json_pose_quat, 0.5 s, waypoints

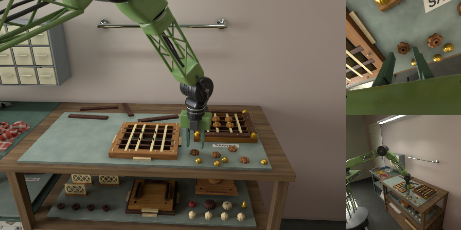R 1003 -103 43, 0 0 -100, 53 -85 0, 43. Base. Camera 274 -727 625, 63 65 -42, 71 -70 -1
{"arm": {"position": [1.003, -0.103, 0.043], "rotation": [0.001, -0.961, -0.276, -0.001], "gripper": 0.043}, "base": [0.000, 0.000, 0.000]}

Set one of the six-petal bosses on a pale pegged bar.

{"arm": {"position": [1.003, -0.102, 0.013], "rotation": [0.000, -0.959, -0.283, -0.001]}}
